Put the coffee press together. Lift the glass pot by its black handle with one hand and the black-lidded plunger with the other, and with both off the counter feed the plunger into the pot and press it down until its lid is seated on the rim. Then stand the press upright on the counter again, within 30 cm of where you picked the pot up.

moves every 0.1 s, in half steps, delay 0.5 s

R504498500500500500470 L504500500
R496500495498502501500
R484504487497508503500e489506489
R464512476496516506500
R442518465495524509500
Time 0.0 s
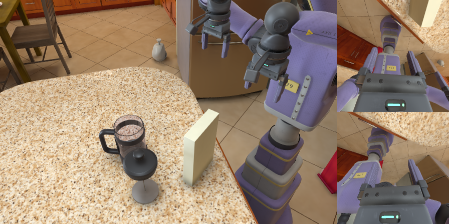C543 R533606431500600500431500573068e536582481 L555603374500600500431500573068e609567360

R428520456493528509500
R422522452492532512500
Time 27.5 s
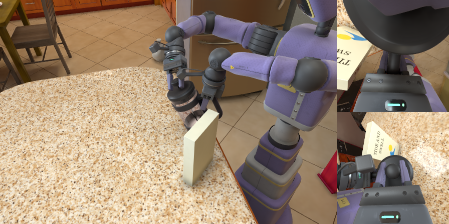C543 R503627412500554416416545529030e538609494 L525643409483598508532498595019e582591376

R503498503500500500524 L504496500502500504500
R505492511
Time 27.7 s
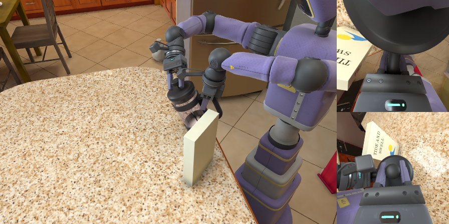C543 R503627412500554416416545529030e539609494 L525643409483598508533498595019e582591376

R505482522 L503496501502500506500
R504470542 L500496504503500514500
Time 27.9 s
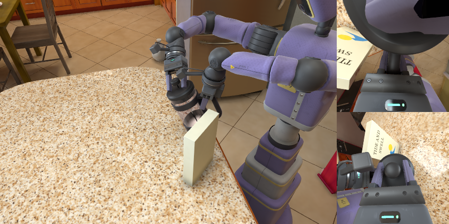C543 R503627411500555416416545529044e539609495 L525643409482598508532498595019e582591376

R503464555 L496498506505500522500
R504464552e512512508 L495500509507500527500
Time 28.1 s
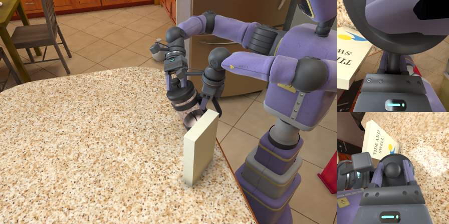C543 R503627412500555416416545529050e539609495 L525643409482598508532498595019e582591376

R506468545e505512502 L493508509508500529500
R503470540 L490522508508498529500
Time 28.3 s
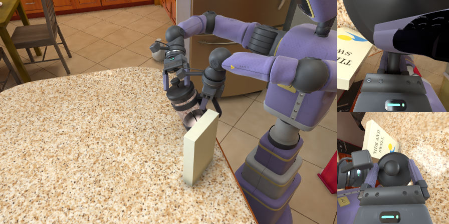C543 R503626413500555416416545529068e539609495 L525643409481598509532498595019e582591376

R503472538 L490536508508500529500
R503472538 L493546509509500527500e494516500
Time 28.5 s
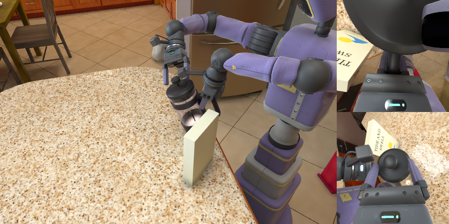C543 R503623419500555416416545529068e541610497 L524643410474596510532498595019e583590374

R504472537 L497548508507500521500
R503476533 L502542506503502514500e489534500
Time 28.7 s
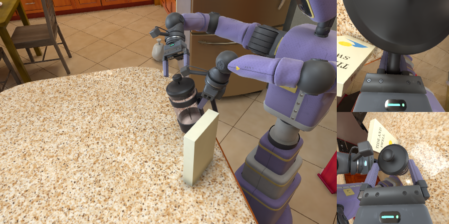C543 R503619424500555416416545529068e543612499 L523644411464592513532499595019e584589372

R503480527 L505534502e490544496
R505486517 L504522498
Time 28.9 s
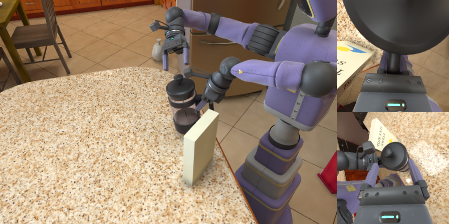C543 R503616429500555416416545529068e544613499 L521647412454587515531500595019e585590370

R506492508 L504514498501500502519
R503494503 L504506500
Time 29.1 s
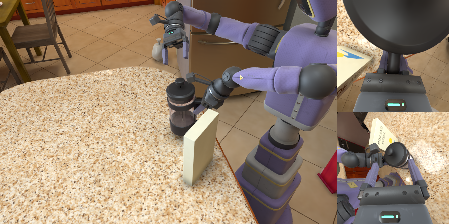C543 R503613433500555416416545529068e545613500 L519653413446582518531500595019e584591370

hold
hold
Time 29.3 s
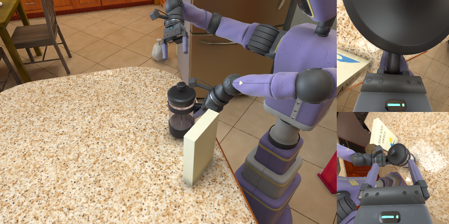C543 R503611437500555416416545529068e545613500 L519657414443580519532500595019e584594369

hold
hold
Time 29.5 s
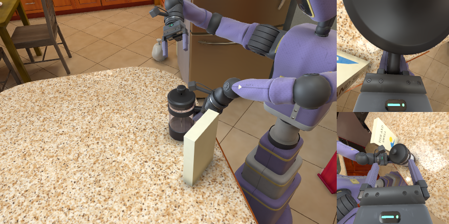C543 R503610438500555416416545529068e545613500 L519660413443580519532500595019e583598369

hold
hold
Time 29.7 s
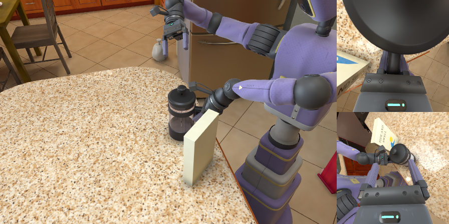C543 R503609439500555416416545529068e545613500 L519660413442579519532500595027e583598368

hold
hold
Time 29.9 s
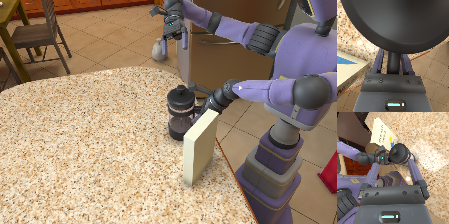C543 R502610439500555416416545529068e545613500 L519661414443579520532500595038e583598369

hold
R504498498
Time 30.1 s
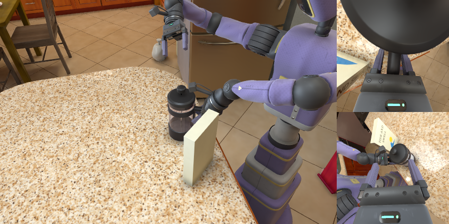C543 R503610438500555416416545529068e545613500 L519661414443579520532500595038e583598369

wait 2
R502498499 L512488497
L523474493
L537456489
R506498500 L547440487
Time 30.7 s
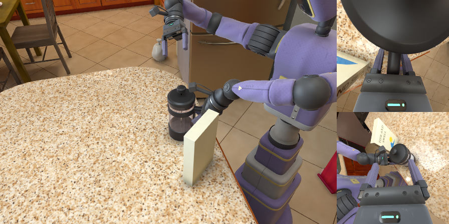C543 R503610438500555416416545529068e545613500 L519661414443579520532500595038e583598369

L552430485
L554426484
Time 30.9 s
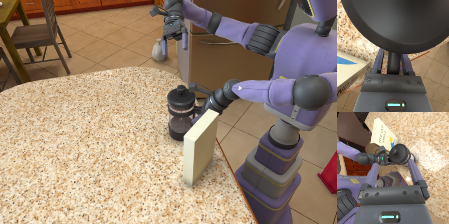C543 R502610438500555416416545529068e545613500 L519660413443579520532500595038e583598369

L552426485e545444479
L550426486500500500530
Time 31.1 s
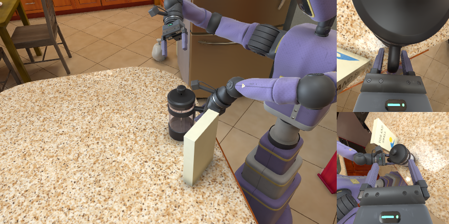C543 R502610438500555416416545529068e545613500 L522657412442579520532500595038e584596367

L543434489
L535446490
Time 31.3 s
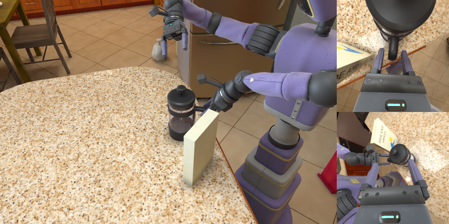C543 R502610438500555416416545529068e545613500 L527650411442579519532500595038e588591363

L526464494
L516478496
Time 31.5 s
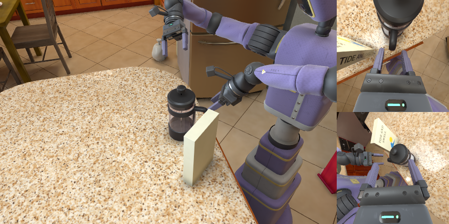C543 R503610438500555416416545529068e545613500 L533641409442579519532500595038e593585360

L508490499
hold
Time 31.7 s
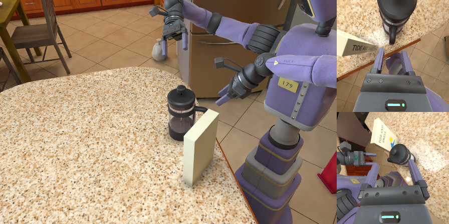C543 R502610438500555416416545529068e545613500 L538633407442579519532500595038e598579358

L504498500
hold
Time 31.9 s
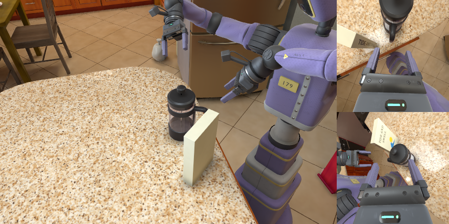C543 R503610438500555416416545529068e545613500 L541628406442579519532500595065e603576356

hold
hold
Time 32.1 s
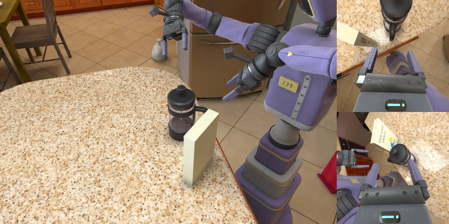C543 R502610438500555416416545529068e545613500 L542626406442579519532500595068e604575355

hold
hold
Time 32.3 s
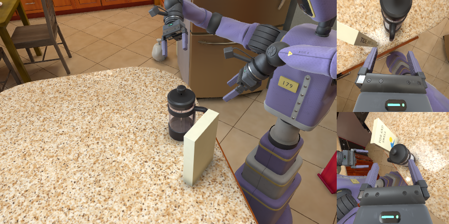C543 R502610438500555416416545529068e545613500 L542626406442579519532500595068e605575355

hold
hold
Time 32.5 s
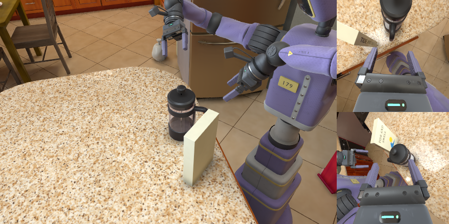C543 R502610438500555416416545529068e545613500 L542626406442579519532500595068e605575355

hold
hold
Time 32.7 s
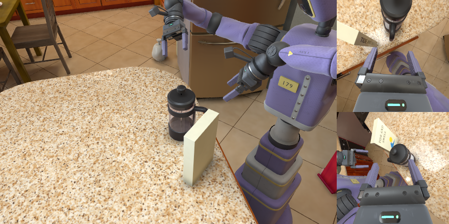C543 R502610438500555416416545529068e545613500 L542626406442579519532500595068e605575355

hold
hold
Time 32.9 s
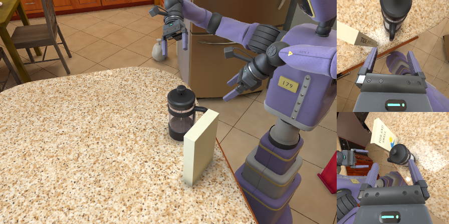C543 R502610438500555416416545529068e545613500 L542626406442579519532500595068e605575355

done
